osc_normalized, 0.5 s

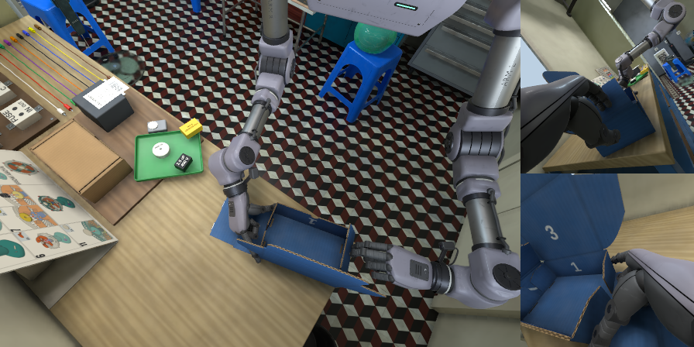R 444 -55 824, 5 82 -57, 99 -10 -6, 96, tips 9 -32 112, 28 121 117, 5 40 64, -11 38 58, -27 36 57. L 436 179 887, 1 -64 -77, -1 77 -64, 45, tips 15 -17 124, 23 -76 125, 5 -78 126, -11 -40 66, -27 -38 60. Base. Camera 613 -64 1506, -44 -8 -89, -30 95 6

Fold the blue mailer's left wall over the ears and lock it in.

[0.000, 0.000, 0.000, 0.000, 0.000, 0.000, -0.98, 0.000, 0.000, 0.000, 0.000, 0.000, 0.000, 0.000, 0.000, 0.000, 0.000, 0.000, 0.000, 0.000, 0.000, 0.000, 0.005, -0.194, -0.075, 0.305, -0.007, -0.076, 0.03, 0.000, 0.000, 0.000, 0.000, 0.000, 0.000, 0.000, 0.007, -0.002, 0.000, 0.000, 0.000, 0.000, 0.000, 0.000, 0.000, 0.000, 0.000]
